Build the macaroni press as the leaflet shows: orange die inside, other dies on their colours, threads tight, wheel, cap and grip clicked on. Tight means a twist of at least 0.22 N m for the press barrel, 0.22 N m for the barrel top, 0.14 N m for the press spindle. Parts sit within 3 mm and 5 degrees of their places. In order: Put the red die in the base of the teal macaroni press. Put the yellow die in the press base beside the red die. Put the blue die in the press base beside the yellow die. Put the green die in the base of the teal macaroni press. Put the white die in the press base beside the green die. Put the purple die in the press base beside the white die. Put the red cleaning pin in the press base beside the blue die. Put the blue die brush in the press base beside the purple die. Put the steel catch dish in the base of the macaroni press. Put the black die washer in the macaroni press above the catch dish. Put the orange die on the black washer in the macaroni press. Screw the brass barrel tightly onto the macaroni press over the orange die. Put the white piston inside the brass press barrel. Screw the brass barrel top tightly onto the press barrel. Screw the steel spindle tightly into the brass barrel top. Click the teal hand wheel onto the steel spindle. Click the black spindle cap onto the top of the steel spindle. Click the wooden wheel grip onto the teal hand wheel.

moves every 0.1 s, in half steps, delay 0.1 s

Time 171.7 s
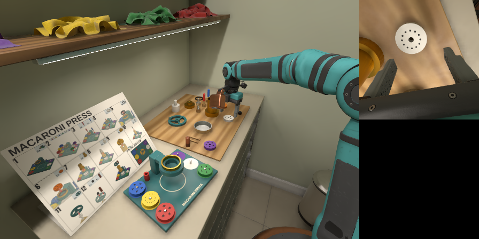C532 R562626465500600499566500424076

R509518517502504501500
hold
hold
R501498498
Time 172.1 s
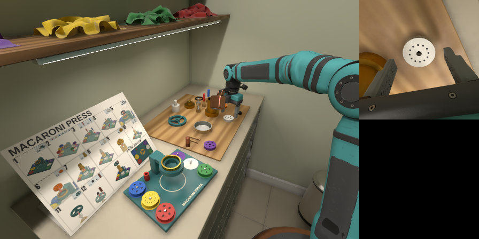C532 R563629468500600500564500423076

hold
R501500498
R501514498
R501528498
R501536498
R501534498
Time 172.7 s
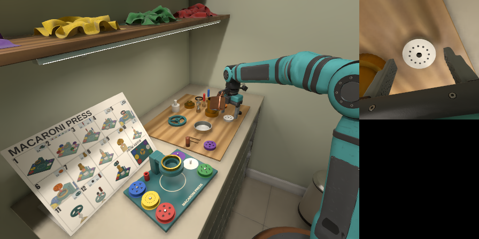C532 R563632468500600500564500423076

R501524496
R501514496
hold
hold
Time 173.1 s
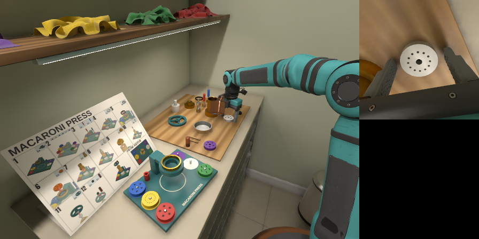C532 R563636468500600500564500423076

hold
R501496498500500500460
R501496498500500500460
R501496498500500500460
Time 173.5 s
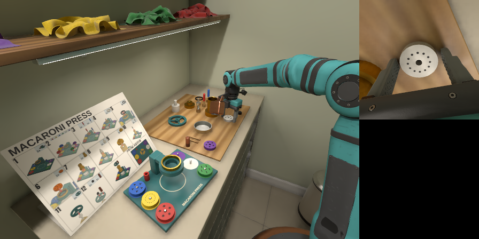C532 R563636468500600500564500423055

R501498498500500500490
R501490498500500500490
R501478498500500500490
R501466498
R501462498
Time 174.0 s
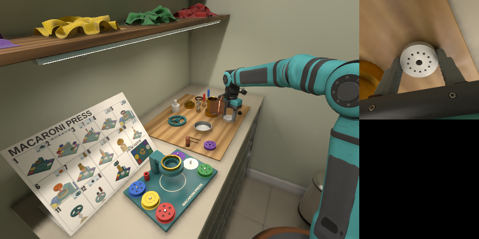C532 R563635468500600500564500423054

R501468496
R501480498
hold
R501494498
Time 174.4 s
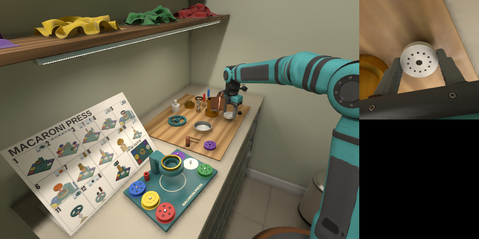C532 R563631468500600500564500423054

hold
hold
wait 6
R492478485500506500500
R483462472500512500500
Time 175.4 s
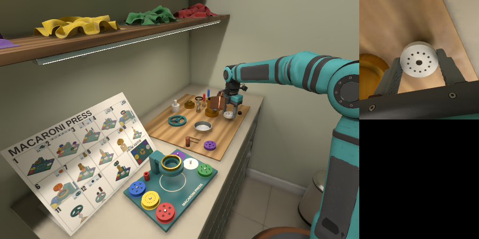C532 R562630468500600500564500423054

R465450443500526500500
R450452422500536500500
R439462404500544500500
R435472399500546500500
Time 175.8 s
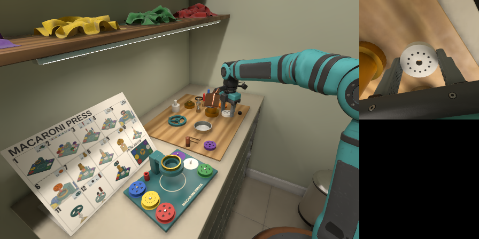C532 R555623457500600500549500413054

R433480396500548500500
R433484396499548502500
R432486394499548502500
R434488394499548502500
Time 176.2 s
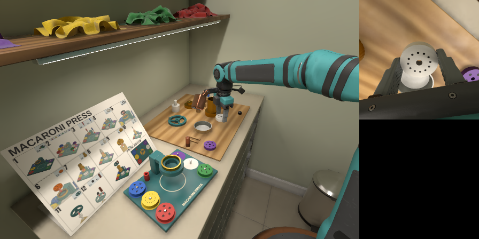C532 R546621443501600500527500404054

R432490394499548502500
R434490394499548502500
R432492394499548502500
R432492394499548502500
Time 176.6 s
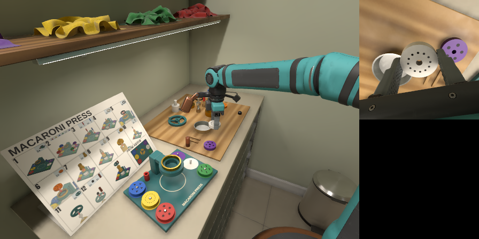C532 R533619424500600500497500400054

R432494394500548500500
R433494396500548500500
R433496396499548502500
R433498396499548502500
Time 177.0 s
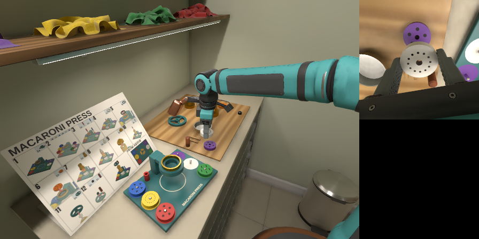C532 R522619408501600500470500405054

R433502396499548502500
R433508396499548502500
R439516404499544502500
R446524415499538502500
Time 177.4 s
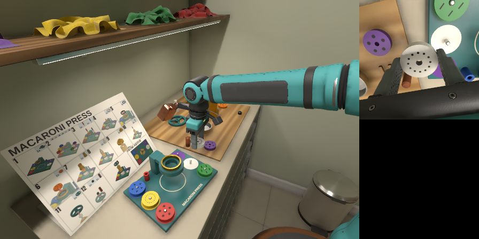C532 R511620391500600500446501416054

R462538440499526502500
R477550464500516500500
R491554483
R498550493
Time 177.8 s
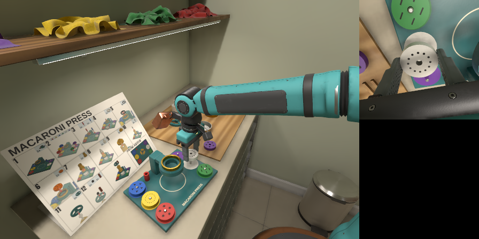C532 R506627384500600500436501423054

R501542498
R502536499
R502524499
hold
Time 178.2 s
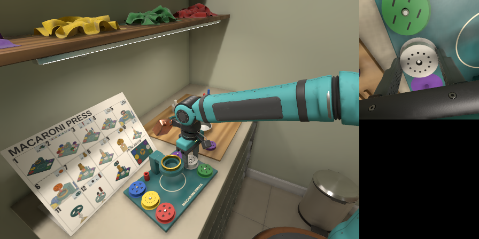C532 R506634383500600500436501423054

hold
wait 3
R501498498500500500512
hold
hold
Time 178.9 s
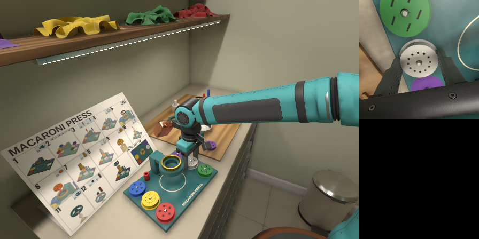C532 R506635383500600501436501423064

hold
R502488501
R502470501500502500500
R510458509500506500500
R519456520500514500500
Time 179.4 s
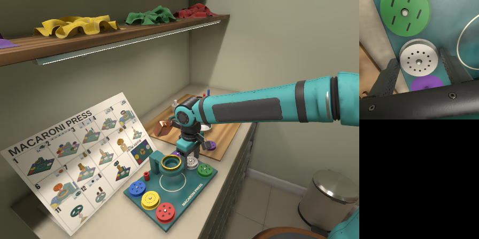C532 R506632384500600500435501424066

R535466538500524500510
R547474552500534500500
R554484562500540500500
R559490568500544500500
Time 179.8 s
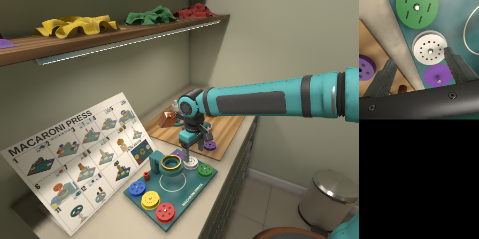C532 R510627388500600500428500431076

R560494570500546500500
R562496571500546500500
R561498569500544500500
R556502563502542499500
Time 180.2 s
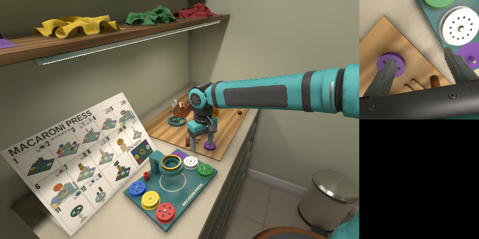C532 R521626401500600499411499454076

R549508552502534499500
R536514540502526499500
R523514526501516498500
hold
